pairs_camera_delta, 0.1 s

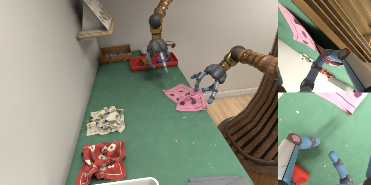R 127 -181 1231, 11 84 53, -96 22 -16, 39, tips 0 -29 178, 146 0 157, 0 30 178, -146 0 158. L 348 -14 1088, -63 69 36, 77 50 38, 0, tips 0 10 179, 140 0 161, 0 -9 176, -140 0 160. Base. Camera 644, -10 -84 -52

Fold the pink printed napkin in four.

R: position x=+0 y=+0 z=+0 grip=+1 index index_x=+0 index_y=+0 index_z=+0 middle middle_x=+0 middle_y=+0 middle_z=+0 ring ring_x=+0 ring_y=+0 ring_z=+0 | L: position x=-2 y=-3 z=-2 rotation rx=-0.1 ry=-0.1 rz=+0.0 thumb thumb_x=+0 thumb_y=-6 thumb_z=-3 index index_x=+0 index_y=+0 index_z=+0 middle middle_x=+0 middle_y=+12 middle_z=-8 ring ring_x=+0 ring_y=+0 ring_z=+0 | base forward=+0 left=+0 turn_left=+0.0
